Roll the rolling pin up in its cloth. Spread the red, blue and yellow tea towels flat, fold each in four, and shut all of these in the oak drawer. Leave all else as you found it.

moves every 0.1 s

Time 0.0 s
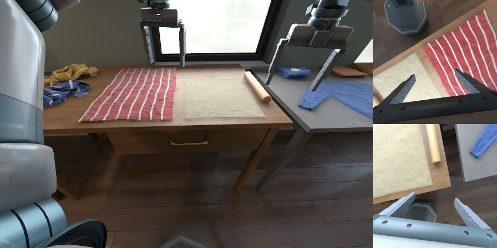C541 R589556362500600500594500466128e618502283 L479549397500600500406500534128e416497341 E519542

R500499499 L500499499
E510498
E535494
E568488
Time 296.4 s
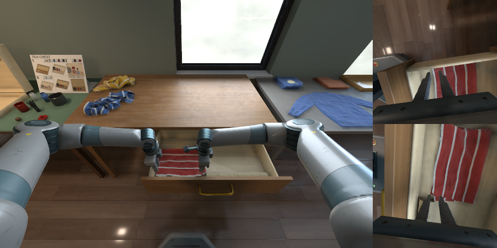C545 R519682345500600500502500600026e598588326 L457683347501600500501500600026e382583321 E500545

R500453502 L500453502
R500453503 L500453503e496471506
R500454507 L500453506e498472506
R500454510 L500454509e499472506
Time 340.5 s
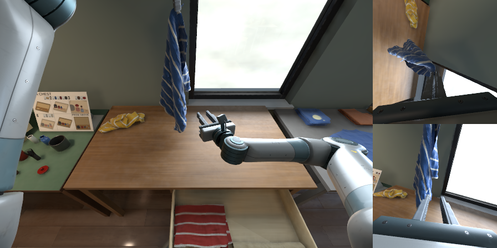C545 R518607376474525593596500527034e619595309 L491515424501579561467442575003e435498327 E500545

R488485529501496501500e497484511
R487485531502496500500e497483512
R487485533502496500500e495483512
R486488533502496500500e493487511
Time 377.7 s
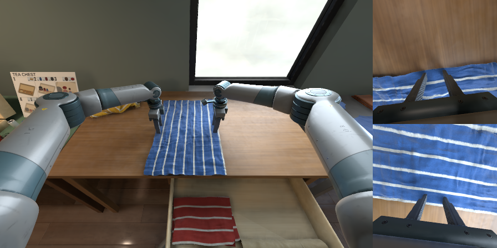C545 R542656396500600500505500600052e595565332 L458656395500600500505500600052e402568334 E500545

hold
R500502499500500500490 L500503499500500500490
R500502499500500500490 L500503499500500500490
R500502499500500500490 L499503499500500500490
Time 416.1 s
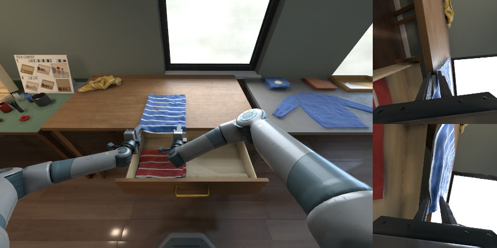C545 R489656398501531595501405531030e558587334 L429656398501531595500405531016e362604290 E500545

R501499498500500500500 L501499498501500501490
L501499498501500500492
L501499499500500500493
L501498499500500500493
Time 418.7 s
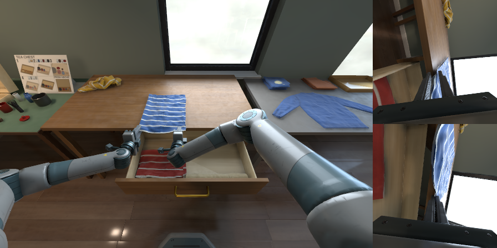C545 R489656398501530595500405530003e558587334 L429654396501531595500405531023e361604288 E500545

hold
hold
hold
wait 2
R501492499497500500500 L501492500498500500500
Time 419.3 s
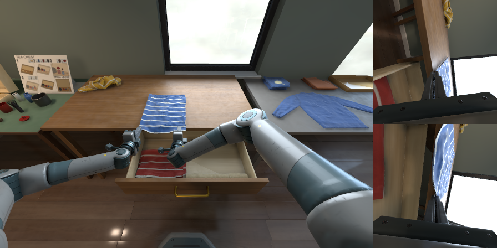C545 R489656398501531595500405531003e558587334 L429654396501531595500405531003e361604288 E500545

R501484500494500500500 L500484501495500500500
R501472501490500500500 L500472503491500500500
R501464502487500500500 L500464504487500500500e491463517
R502457503486500500500 L500457505486500500500e492458520
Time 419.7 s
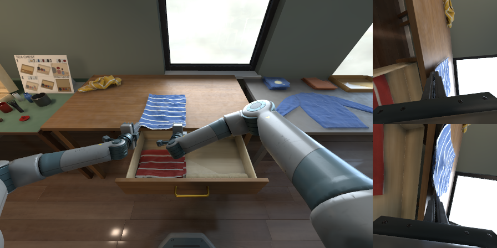C545 R489647398501542591500409542003e562579337 L428645397501541591500409541003e359597291 E500545

R502454504487500500500 L501455505486500500500e494457521
R503453505487500500500 L502454506486500500500
R503452506488500500500e513456505 L503452507487500500500
R503451506488500501500e510454504 L504451508488500500500
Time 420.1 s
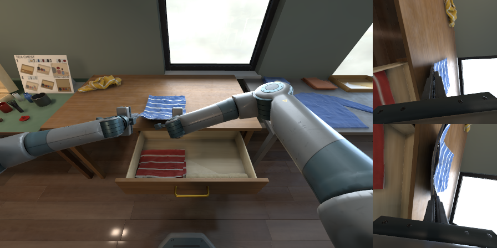C545 R490631400501555583500417555003e567564339 L429629400501555583500416555003e357582298 E500545

R504452507489500501500 L505451508489500500500
R504452507489500500500 L506452508489500500500e508465521
R505452507489500500500 L506451509489500500500
R506451507489500500500 L506451508489500500500
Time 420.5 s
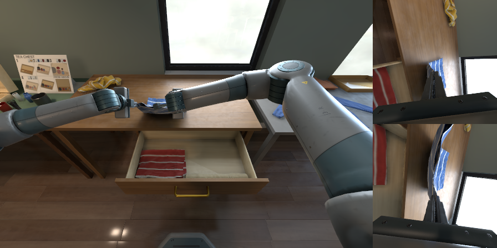C545 R491615403501566575501425566003e571548339 L430613403501565576500424565003e358570304 E500545

R507453506490500500500 L506453507489500500500
R508451506492500500500 L508451507491500500500
R509451506493500500500 L509450507493500501500
R511451506494500500500 L511450506494500501500
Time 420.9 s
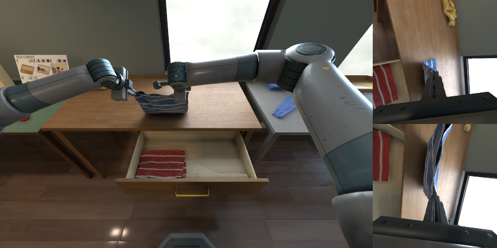C545 R493598406501573568501432573003e574537338 L433596406501573568501432573003e362559310 E500545

R512451505495500500500 L512451506495500500500
R514451505495500500500 L514451506495500500500
R515451505495501500500e507473493 L515452506495500500500e522470517
R517451505495501500500e507474492 L516451506495500500500
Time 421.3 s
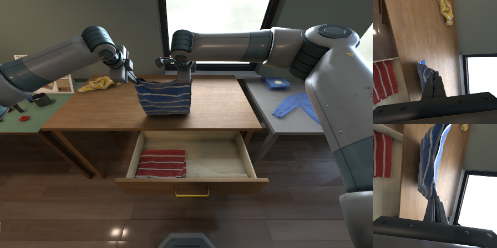C545 R498582408501577563501437577003e577528336 L437580408501577563501437577003e369549316 E500545

R518452505495500500500e507476492 L517452506495500500500
R518454504496500500500e505479493 L518453505496500500500
R517457504496500500500e505481493 L518456504496500501500
R515464503496500500500e502486495 L516464503497500501500
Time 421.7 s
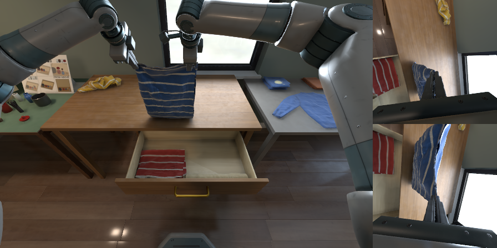C545 R503567410501581559501441581003e579519333 L442565410501581559501441581003e377539322 E500545

R512473502e502490496 L512472502497500500500
R508483500e500494498 L507483501
hold
hold
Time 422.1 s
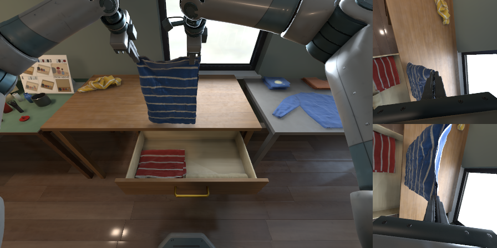C545 R506561410501582558501442582003e580515331 L445559411501582557501443582003e381534324 E500545

hold
L501499498
hold
R501499499
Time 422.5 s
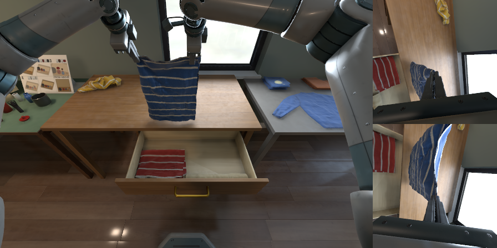C545 R506561410501582558501442582003e580515331 L445559411501582558501442582003e381534324 E500545

hold
hold
hold
hold
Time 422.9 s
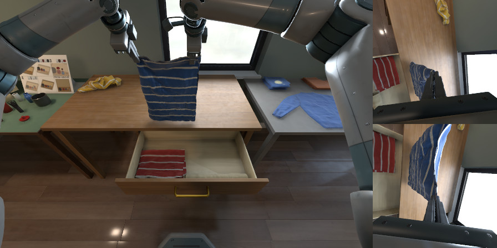C545 R506561410501582558501442582003e580515331 L445559411501582557501443582003e381534324 E500545

hold
hold
hold
hold
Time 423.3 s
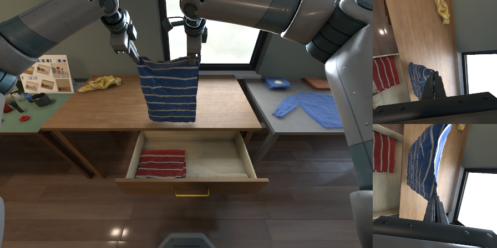C545 R506561410501582558501442582003e580515331 L445559411501582557501443582003e381534324 E500545

hold
hold
hold
hold
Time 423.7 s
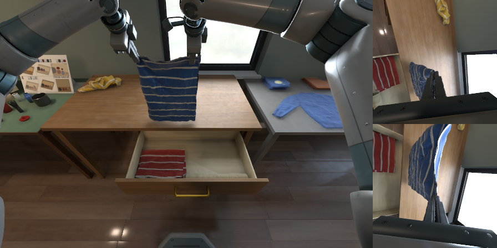C545 R506561410501582558501442582003e580515331 L445559411501582557501443582003e381534324 E500545

hold
hold
hold
hold
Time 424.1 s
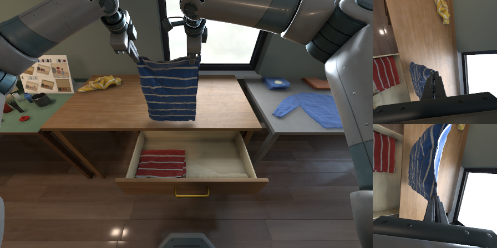C545 R506561410501582558501442582003e580515331 L445559411501582557501442582003e381534324 E500545

hold
hold
hold
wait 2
R503499495499500500500 L503498496
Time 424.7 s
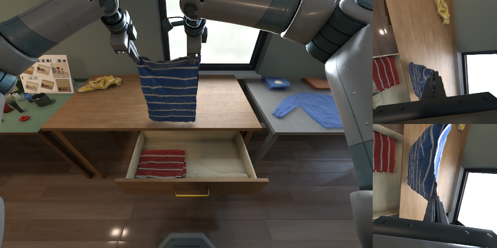C545 R506561410501582558501442582003e580515331 L445559411501582557501443582003e381534324 E500545

R506499491 L506498492499500500500
R510498486498500500500 L510498486
R514498482 L514498482498500500500
R518498478497500500500 L518498477497500501500
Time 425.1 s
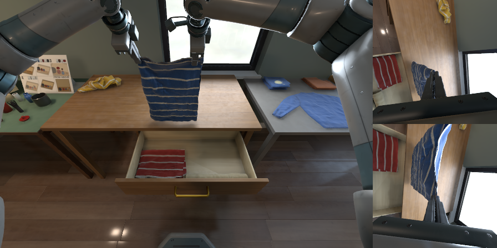C545 R509561406501583556501444583003e584515330 L448559407501583556501444583003e381534324 E500545

R522498473497500500500 L522498473496500500500
R527498469496500500500 L527498468496500500500
R530498465495500501500 L530498465496500500500
R533499463495500500500e534498486 L533499463495500500500
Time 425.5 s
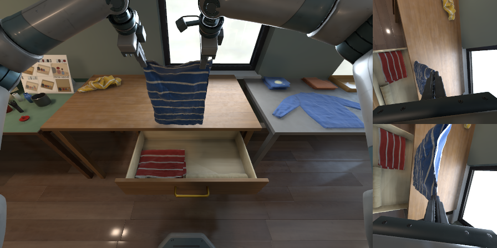C545 R518561395500585553501447585003e593514327 L457559396501585553501447585003e384532325 E500545

R534500463494500500500e534498485 L534499463495500501500
R535500464494500500500 L535500464494500500500
R536500466494500500500 L536500466495500500500e523484508
R537501468495501500500 L537502468495500500500e522478505
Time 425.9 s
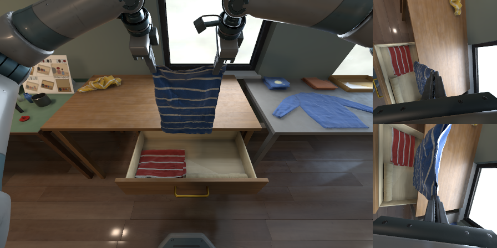C545 R529561383500588548501452588003e606514321 L468559384500588548501452588003e391529328 E500545

R538503469495501500500 L538502469495500500500e524480506
R539505470495500500500 L539505470495500500500e528488509
R540508472495500499500 L539508472495500500500e529488509
R540510474495500499500 L539510474495500500500e529485507
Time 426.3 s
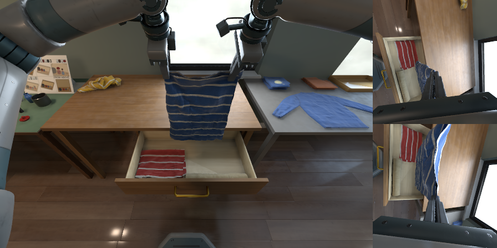C545 R543563374500590543501457590003e618516314 L482561375500590543501457590003e400522331 E500545

R539512475496500500500 L539512474496500500500e530488507
R538515475496500500500 L538514474496500500500e531496509
R537517475495500500500 L538517475496501499500e532502510
R536520475495500500500 L536520476495501499500
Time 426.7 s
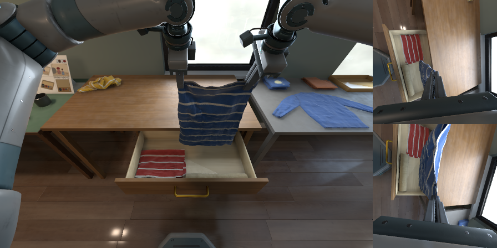C545 R556569365500592539501461592003e630520305 L495566366500592539501461592003e410519333 E500545

R533524475494500499500 L533525476494500500500
R528529477494500499500 L527530477494500500500
R522535478493500499500 L522535478493500500500
R516539481493500500500 L516540480493500499500
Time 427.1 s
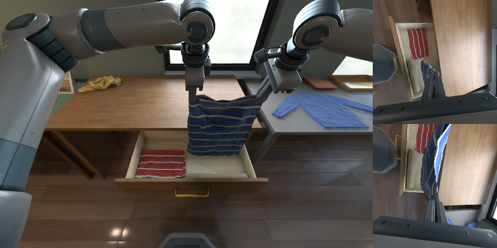C545 R565579358500595532501468595003e639527298 L504577359500595532501468595003e419523337 E500545

R512542484494500500500e512519491 L513542483494500499500
R509544486494500500500 L509544486494500500500
R508544487495500500500 L507544488495500500500
R505541489495500500500 L505541490495500500500
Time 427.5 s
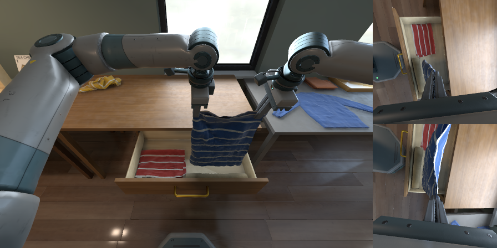C545 R569595353500597525501475597003e643534295 L508593354500597525501475597003e423532339 E500545

R504537492496500500500 L504538492496500500500
R501531494497500500500 L502532494497500500500
R500526496498500500500 L500527495498500500500
R499520496498500500500 L499520496498500499500
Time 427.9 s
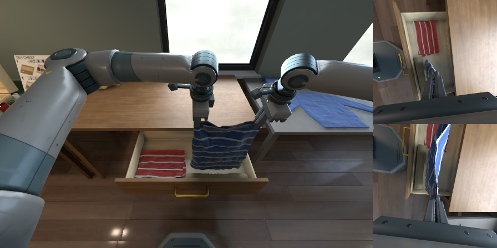C545 R570606351500598522501478598003e644540295 L509604352499598522501478598003e425540341 E500545

R499514497 L499514497
R499508498 L499507498
hold
hold
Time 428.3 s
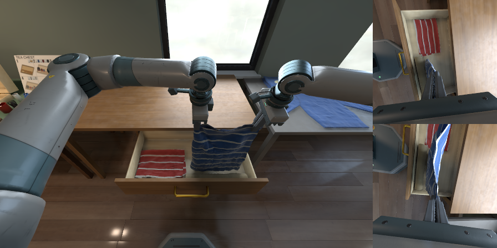C545 R570609351500598521501479598003e644542295 L509607352500598521501479598003e424543341 E500545

hold
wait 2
R498498499 L498500499
R497498499 L497500499
hold
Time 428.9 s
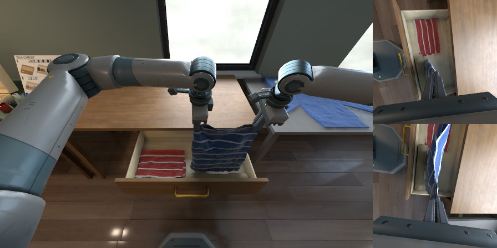C545 R570609351500598521501479598003e644542295 L509607352500598521501479598003e424543341 E500545

hold
hold
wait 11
R499501497 L499501497
R499503495 L499503495
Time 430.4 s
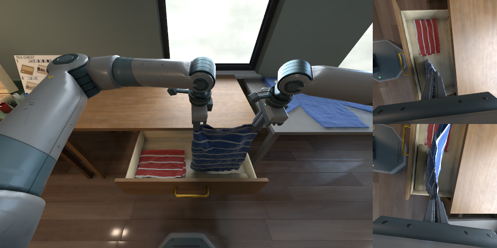C545 R570609351500598521501479598003e644542295 L509607352500598521501479598003e424543341 E500545

R499506492 L499506492
R499508490 L499508491
R499508491 L499508491
R499506493 L499507493
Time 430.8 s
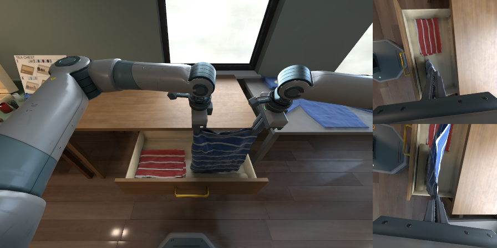C545 R569612349500598521501479598003e644543295 L509610349500598521501479598003e424545341 E500545

R499503495 L499504495
hold
hold
hold
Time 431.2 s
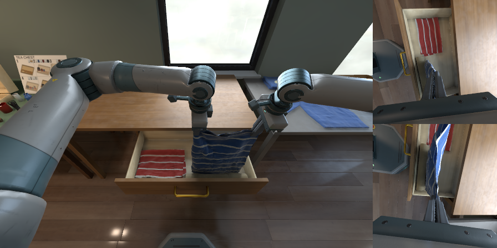C545 R569613348500598521501479598003e645544294 L509611349500598521501479598003e424546341 E500545

hold
R499502504 L499503504
R499507510e495500506 L499508510e500503501
R499512519501500500500 L499513519501500500500
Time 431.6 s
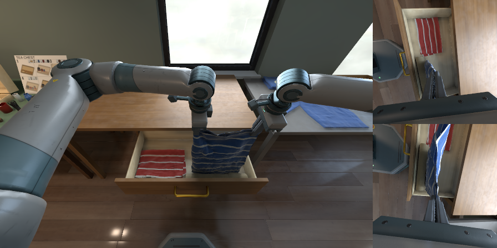C545 R569614349500598521501479598003e644544295 L509612350500598521501479598003e424547341 E500545

R499514528502500500500 L499516527502500500500
R499515535503500500500 L499516535503500500500
R499515541505500500500 L499516541505500500500
R499517543506500499500 L499517544506500500500
